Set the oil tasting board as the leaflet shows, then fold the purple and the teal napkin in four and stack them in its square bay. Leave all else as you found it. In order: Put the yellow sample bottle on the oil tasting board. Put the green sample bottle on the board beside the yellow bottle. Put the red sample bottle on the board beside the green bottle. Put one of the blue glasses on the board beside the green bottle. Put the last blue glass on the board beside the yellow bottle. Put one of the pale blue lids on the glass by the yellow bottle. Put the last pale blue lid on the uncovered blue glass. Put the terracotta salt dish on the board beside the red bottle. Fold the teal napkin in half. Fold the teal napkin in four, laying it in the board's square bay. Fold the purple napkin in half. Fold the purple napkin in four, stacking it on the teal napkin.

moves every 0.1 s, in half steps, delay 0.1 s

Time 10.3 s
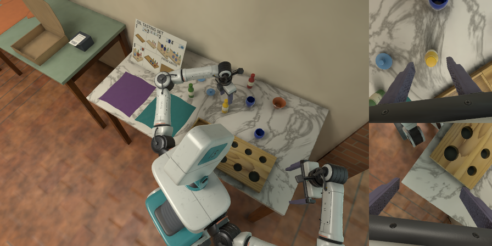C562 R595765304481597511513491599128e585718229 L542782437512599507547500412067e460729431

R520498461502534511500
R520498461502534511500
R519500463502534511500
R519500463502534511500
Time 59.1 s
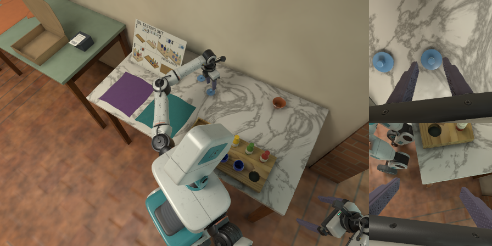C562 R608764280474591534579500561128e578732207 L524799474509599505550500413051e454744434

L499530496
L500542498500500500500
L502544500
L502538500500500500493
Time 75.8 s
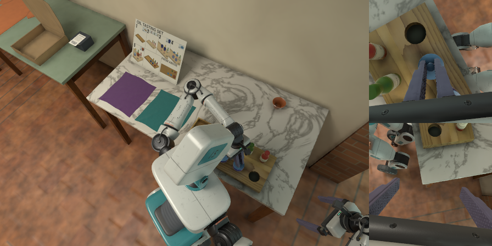C562 R608764280474591534579500561128e578732207 L550795342519595475419500441017e496735421

hold
hold
L500494500
L500474502500498500500
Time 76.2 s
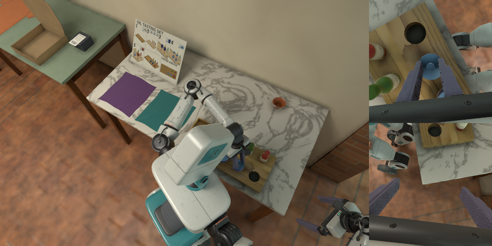C562 R608764280474591534579500561128e578732207 L550795342518595475419500441033e496735421

L501450502500496500540
L503426503499490498540
L506414508499484494540
L525430533498476491540
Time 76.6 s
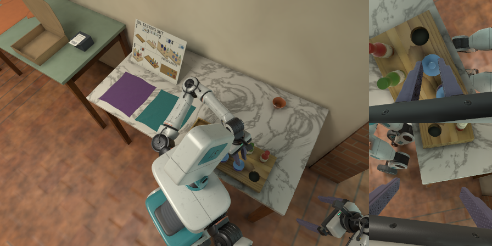C562 R608764280474591534579500561128e578732207 L551782343521595476423501436034e495730420

L548456559498472491540e471484509
L562480577498472491538
L564494583498472491500
L565500588498472491500
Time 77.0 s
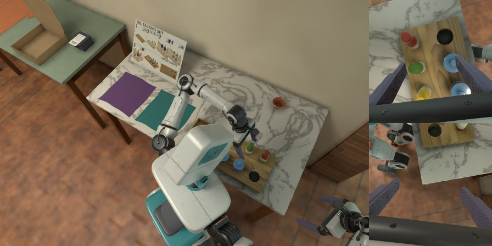C562 R608764280474591534579500561128e578732207 L561774356532592480438504422104e489727422

L565500588498472491500
L566500586498472489500
L566498586498474489500
L565498588498474491500e502504500
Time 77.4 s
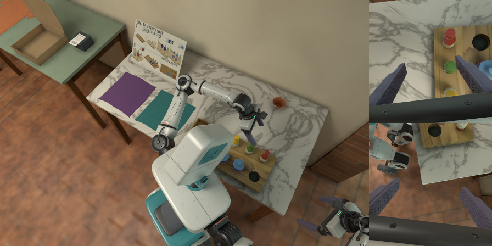C562 R608764280474591534579500561128e578732207 L576774376542590486456506410104e487730425

L565500588500472492500
L566498586500472490500
L566498586498472489500
L566498586498472489500
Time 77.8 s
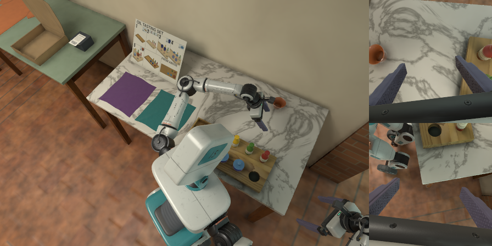C562 R608764280474591534579500561128e578732207 L591773395550587494477507403104e488732424

L566498586500472490500
L563498587500472490500
L564498585498472489500
L564506585498472489500
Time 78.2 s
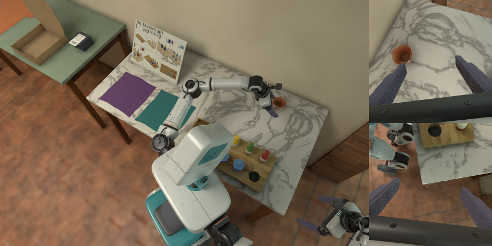C562 R608764280474591534579500561128e578732207 L605773415556583504499506400104e494734422

L564518583499470487500
L556534575499466487500
L547552563499466487500
L536570546499468487500
